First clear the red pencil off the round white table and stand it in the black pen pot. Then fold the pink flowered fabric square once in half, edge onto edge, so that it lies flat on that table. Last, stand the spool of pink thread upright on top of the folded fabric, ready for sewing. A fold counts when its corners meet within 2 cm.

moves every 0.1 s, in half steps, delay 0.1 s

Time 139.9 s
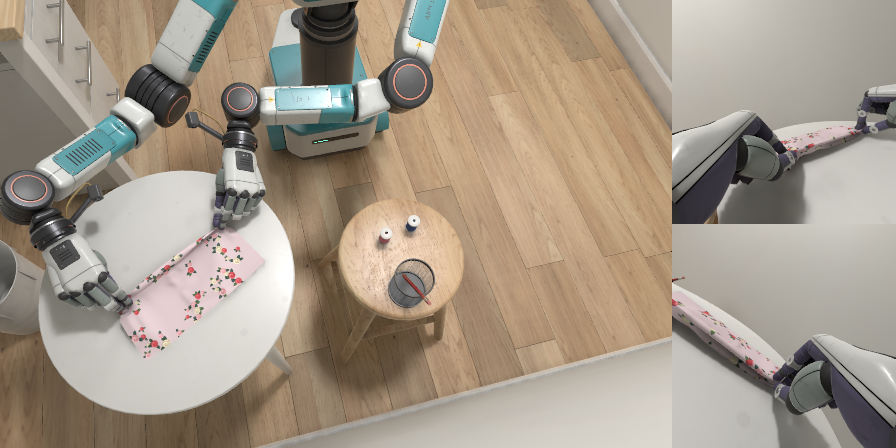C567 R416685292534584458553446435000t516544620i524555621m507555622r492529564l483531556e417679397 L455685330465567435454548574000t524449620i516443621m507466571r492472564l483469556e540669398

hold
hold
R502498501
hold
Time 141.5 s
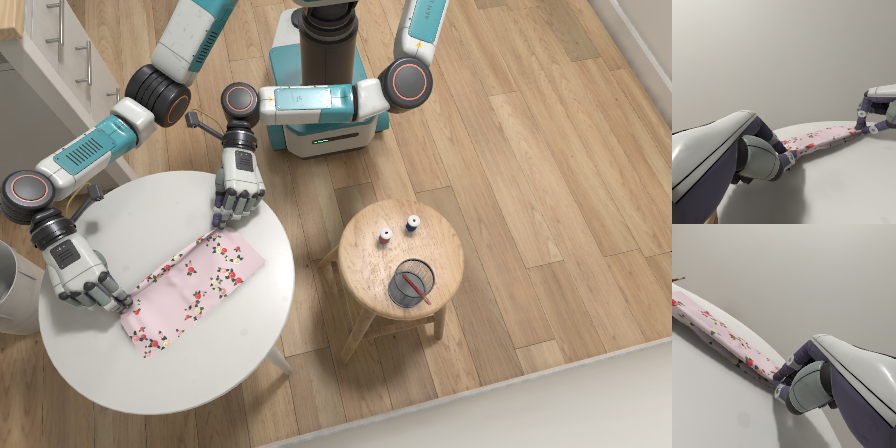C567 R416685293534584458553446435000t516543620i524556621m506555622r492529565l483530557e417680397 L455685330465567435454548574000t524449620i517443621m507467572r492471565l482469557e540669398

Rt499488502i500508501 Lt489520502i498491502l500499507
R499496502t500493501r500501503l500501505 Lt493516501i499491501m500498509l500499504
R498492504r500501503l500501503 L503494503t498506500i500497500r500499503l500499502
R492482507 L506486511l500499504
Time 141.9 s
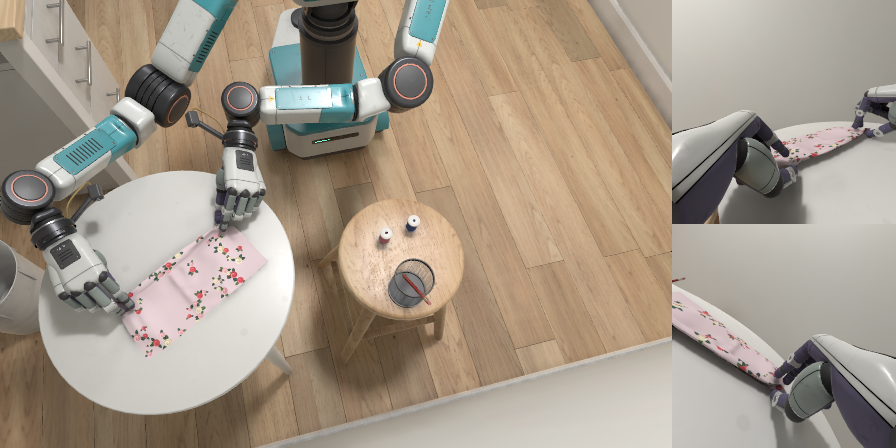C567 R416685292534584458553446435017t515532622i524564623m506563623r491530575l482532568e417679396 L455685330465567435454548574004t514469622i515436623m507465585r491469576l482468567e540669398

R488470512 L509474519t501498500i500501500e514492493
R486462516 L511468525e515490491
R489466515 L510470522
R496480509 L506484511
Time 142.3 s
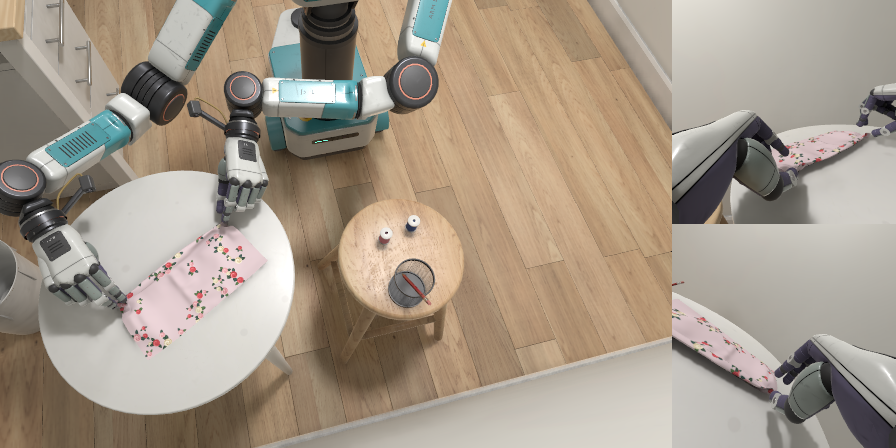C567 R414679295534584458553446435018t515531622i524565623m506564623r491531578l481532570e415678397 L457680334465567435454548574005t514470622i516435623m507464587r492468578l482468570e543667397

hold
R503498499 L503500499
hold
L508492506497504501500
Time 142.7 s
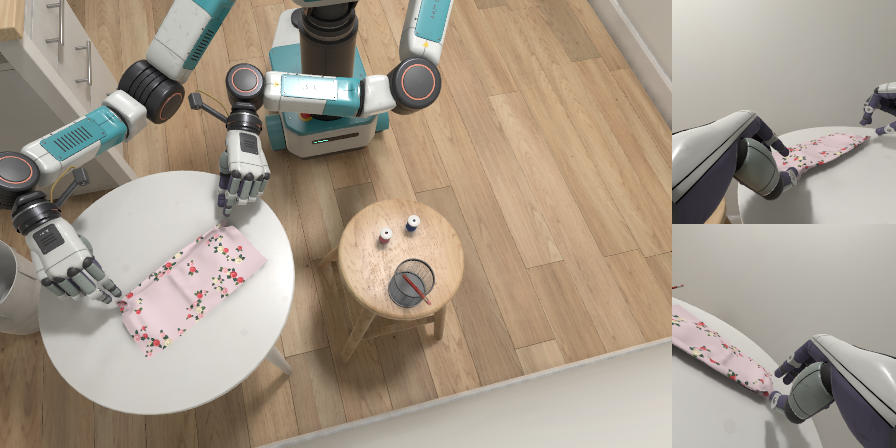C567 R414677296534584458553446435018t515531622i524565623m506564623r491531578l481532570e414678398 L457678335465567435454548574005t515469622i516436623m507464587r492468579l482468570e544667396

L522478514497510503500
L546470519498518505500
L574472520497526507500e619496494
L592484515498528505500e642492502
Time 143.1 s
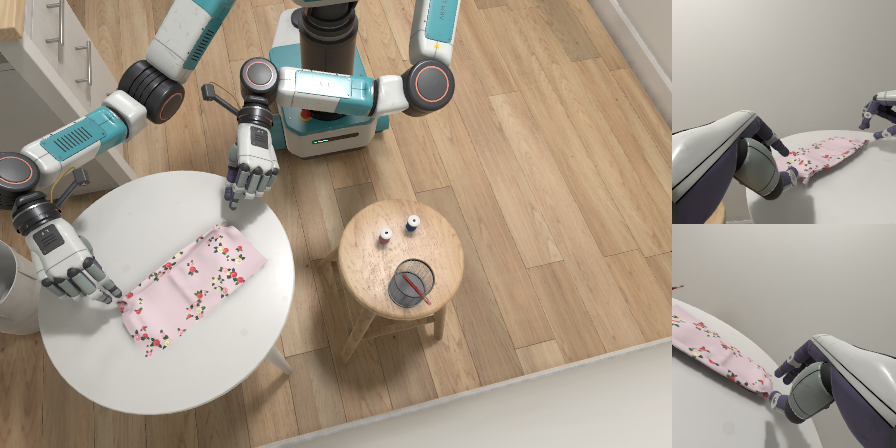C567 R414677296534584458553446435018t515531622i524565623m506564623r491531578l481532570e414678398 L462675338459565436458549577005t515469622i516436623m507464587r492468579l482468570e553668395

L599504505499524502500e639492517
L597522493501520498500e628492527
R499498502 L595534488500518496500e616492535
L593544483500516496500e605492540
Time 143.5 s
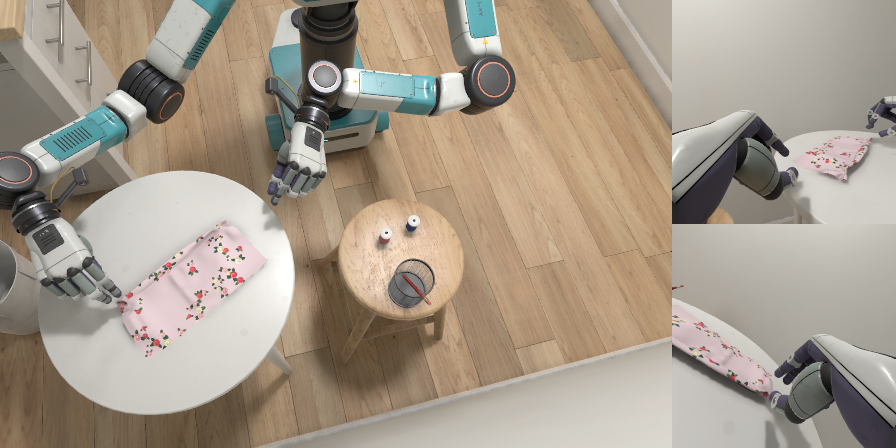C567 R413677296534584458553446435018t515531622i524565623m506564623r491531578l481532570e414678398 L482675339447564445472549583005t515469622i516436623m507464587r492468579l482468570e582666398

L591548482502514496500e594492544
R502498501 L589550483502516496500e584490547
L588552485502516496500e578490550
L579548490502516496500e564492548
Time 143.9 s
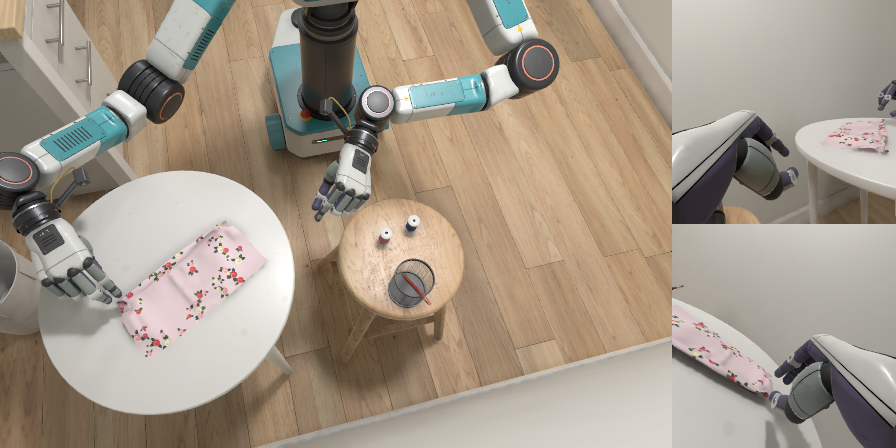C567 R414677296534584458553446435018t515531622i524565623m506564623r491531578l481532570e414678398 L502685336443566451484549586005t515469622i516436623m507464587r492468579l482468570e603664408

L563536497501516498500e549494542
L540522503500512500500e532496527
hold
L502500501
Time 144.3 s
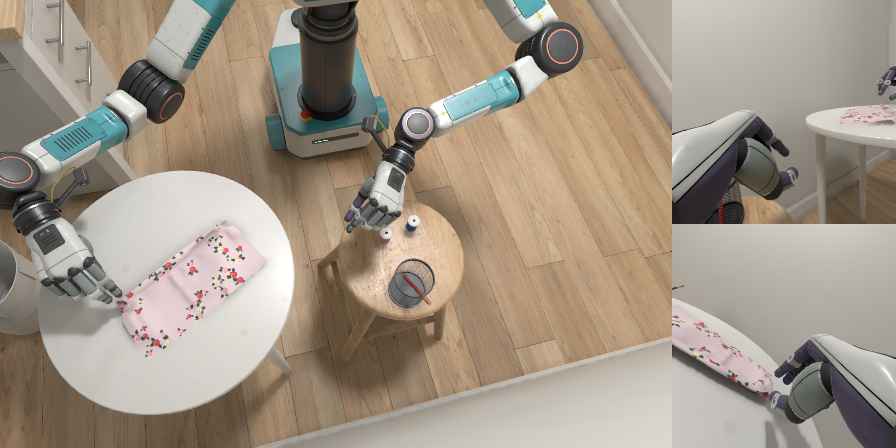C567 R414677296534584458553446435018t515531622i524565623m506564623r491531578l481532570e414678398 L516694335439567458494549587005t515469622i516436623m507464587r492468579l482468570e614663417

hold
hold
hold
R523488504503496503500m500501500 L513488506
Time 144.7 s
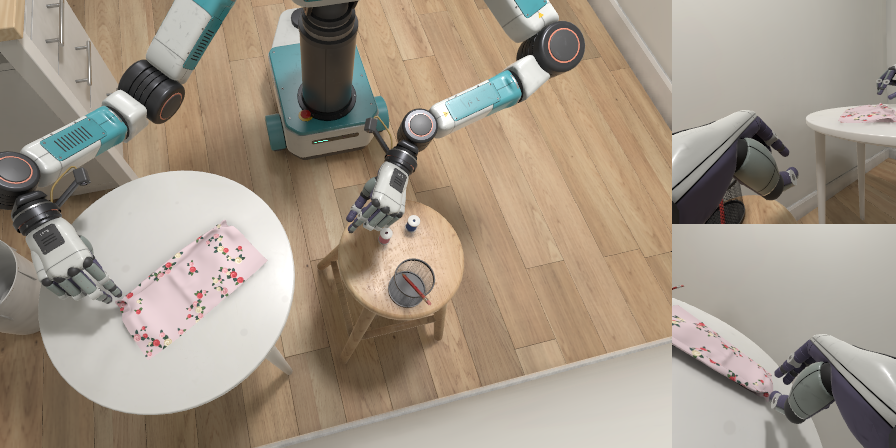C567 R414677296534584458553446435018t515531622i524565623m506564623r491531578l481532570e414678398 L516694335439567459494549587005t515469622i516436623m507464587r492468579l482468570e615663417

R550478507507490510500t500496500i500504500m500505500e509498489 L530476511501498498500
R578470513511486516500t500492500i500510500m500508500 L549466518504498495500
R597476519512484516500t500489500i500513500m500510500 L560466523505498494500
R603480524512482516500t500488500i500512500m500511500 L567468528505498494500e550446536
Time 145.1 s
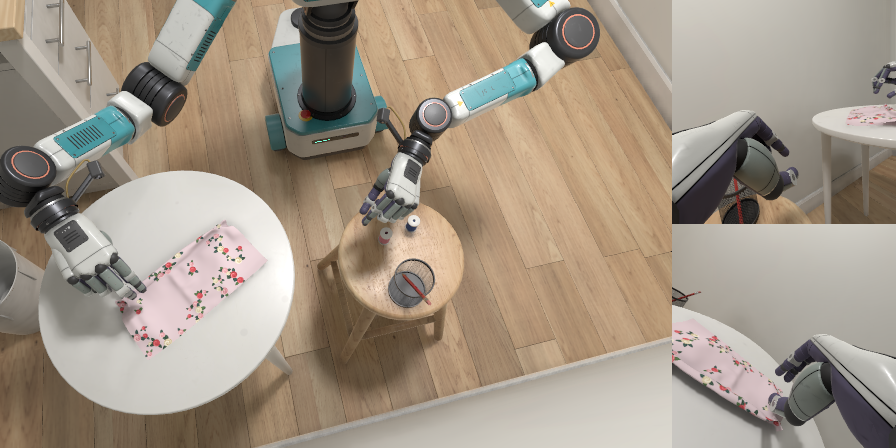C567 R426673298530589466562455436029t515526622i524570624m506569623r491531578l481532570e416678396 L524689338441569459494547588005t515469622i516436623m507464587r492468579l482468570e620658420

R604486527512482516500i500506499 L568472528505498494500e547446541
R605492530511482516500 L568476528505496494500e545450546
R606496532511482516500 L570482529505496494500
R606502532511484514500 L572484530506498492500
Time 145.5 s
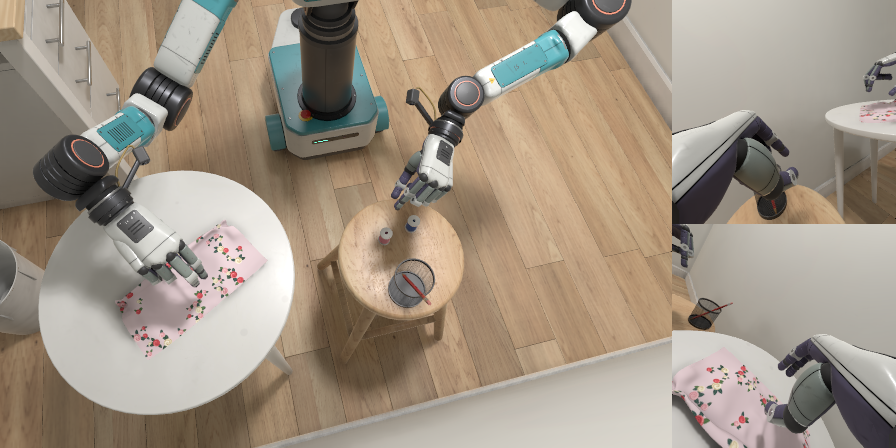C567 R449671304522595477575469442047t515516622i524579623m506579623r491531578l481532570e419678394 L540683344445573460494544589005t515469622i516436623m507464587r492468579l482468570e630647429

R603504533509484513500 L571486532506498492500
R605510534508484510500 L573486533506496492500
R605516534508484510500e543510482 L574492531508496493500e529458563
R604518536508484510500e548510482 L574490531506496492500e524458563
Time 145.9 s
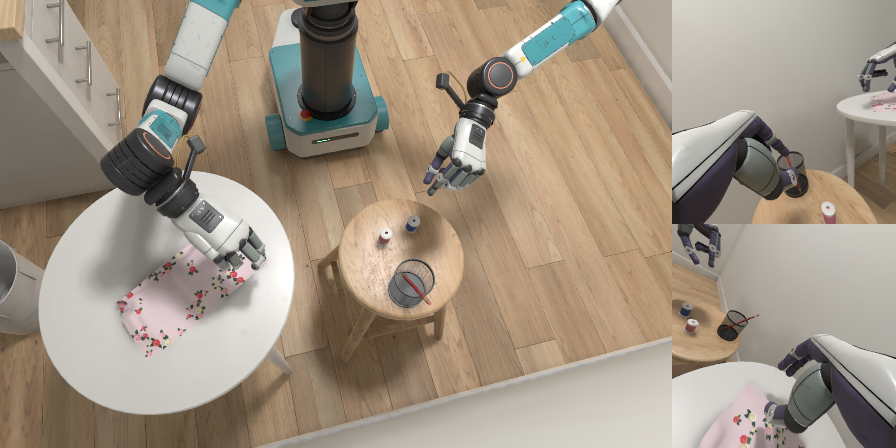C567 R471673312514598487584481450048t515516622i524579623m506579623r491531578l481532570e425679390 L555681351451578462494540591005t515469622i516436623m507464587r492468579l482468570e638639442

R603520535508484510500e548510482 L574492531506496492500
R600526536508484510500e546512486 L572492530506496492500
R597530539507486510500e548514491 L568492528506496492500
R594534540505486509500 L555492525506498492500
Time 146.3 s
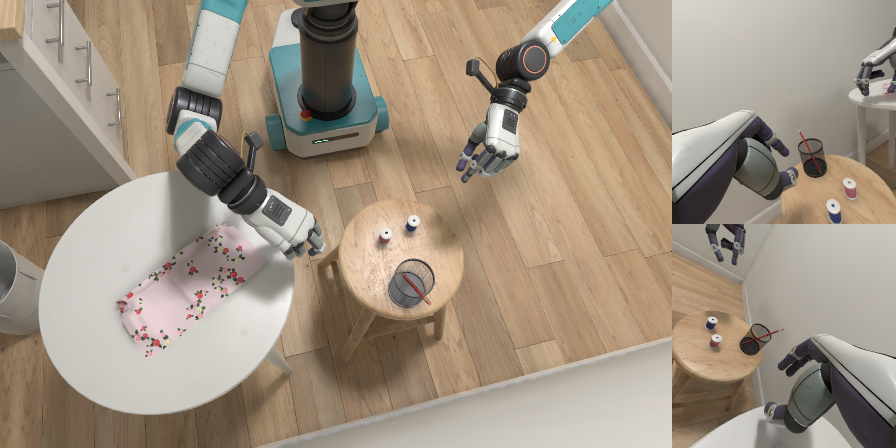C567 R494679320507600494591491459048t515516622i524579623m506579623r491531578l481532570e435682386 L572680357457583464494537593005t515469622i516436623m507464587r492468579l482468570e643631456

R592540539506486507500 L538494517505498494500
R589546540506486507500 L520496509
R587550541504488506500
R583556539503488503500
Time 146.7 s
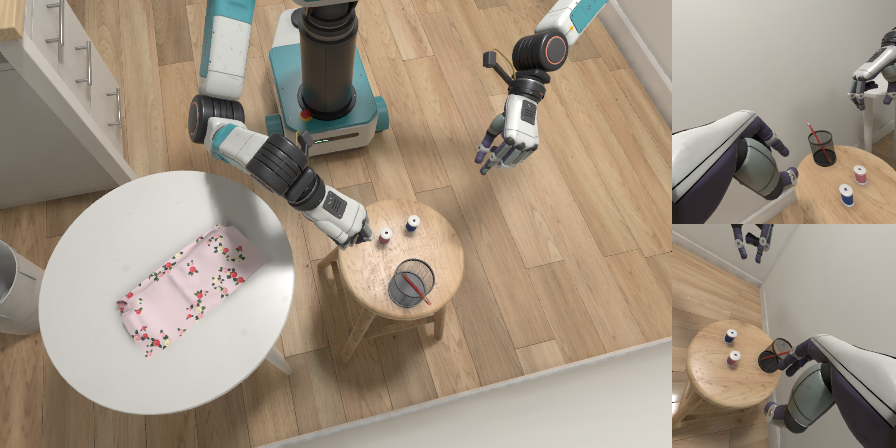C567 R514688329501600498595499469048t515516622i524579623m506579623r491531578l481532570e446685386 L579679361460585466494535594005t515469622i516436623m507464587r492468579l482468570e644628465

R579562538504488502500
R572568539502488501500
R564572538500490500500
R550560531498494499500
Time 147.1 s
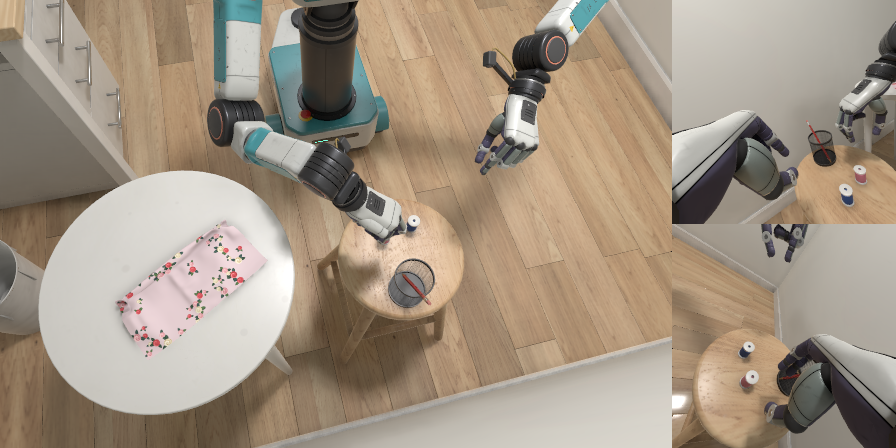C567 R530702337499600500597501477048t515516622i524579623m506579623r491531578l481532570e455690389 L579679361460585466494534594005t515469622i516436623m507464587r492468579l482468570e644628465

R532544521499496497500
R515524511
hold
hold
